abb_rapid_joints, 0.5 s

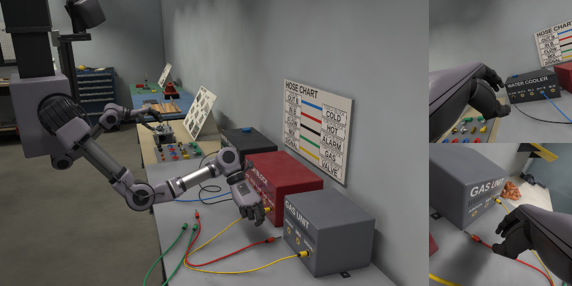R joints 29 17 76 -22 -93 85, 563 -512 99, 17 -2 -98, -3 -100 2, 22, tips 15 28 124, 22 65 125, 5 65 125, -11 40 66, -27 37 59. L joints -5 22 140 18 -55 30, 492 260 260, 58 -35 -73, -80 -12 -58, 41, tips 15 -19 124, 23 -75 125, 5 -74 125, -13 -75 122, -34 -75 109. Torso joints 504. Base. Camera -26 -1380 726, 43 84 -32, 88 -46 -3
T_ROB_R: MoveAbsJ [29.4,16.9,75.6,-22.3,-92.9,84.6], vmax, fine, tool0;
T_ROB_R: g_MoveTo 21.9;
T_ROB_R: Set_thumb [14.6,28.4,124.3];
T_ROB_R: Set_index [22.1,65.2,125.3];
T_ROB_R: Set_middle [5.0,65.4,125.0];
T_ROB_R: Set_ring [-11.3,40.1,66.0];
T_ROB_R: Set_little [-27.0,37.4,59.2];
T_ROB_L: MoveAbsJ [-5.0,21.7,140.0,17.7,-55.2,29.9], vmax, fine, tool0;
T_ROB_L: g_MoveTo 40.6;
T_ROB_L: Set_thumb [14.8,-19.0,124.4];
T_ROB_L: Set_index [23.0,-74.7,125.3];
T_ROB_L: Set_middle [5.0,-74.4,125.4];
T_ROB_L: Set_ring [-13.3,-74.7,121.8];
T_ROB_L: Set_little [-34.0,-75.2,109.2];
Set_torso [504.5];
Set_base [0.0,0.0,0.0];

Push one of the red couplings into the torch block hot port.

T_ROB_R: MoveAbsJ [30.9,17.8,68.4,-22.2,-88.1,86.8], vmax, fine, tool0;
T_ROB_R: g_MoveTo 22.3;
T_ROB_R: Set_thumb [14.5,28.5,124.3];
T_ROB_R: Set_index [21.8,65.1,125.3];
T_ROB_R: Set_middle [5.0,64.6,125.0];
T_ROB_R: Set_ring [-11.5,40.0,65.3];
T_ROB_R: Set_little [-27.2,37.5,58.8];
T_ROB_L: g_MoveTo 40.9;
T_ROB_L: Set_thumb [15.5,-19.1,124.0];
T_ROB_L: Set_index [23.2,-74.1,125.8];
T_ROB_L: Set_middle [5.0,-74.8,125.9];
T_ROB_L: Set_ring [-13.6,-74.5,121.8];
T_ROB_L: Set_little [-34.3,-74.9,109.2];
Set_base [0.0,0.1,0.0];
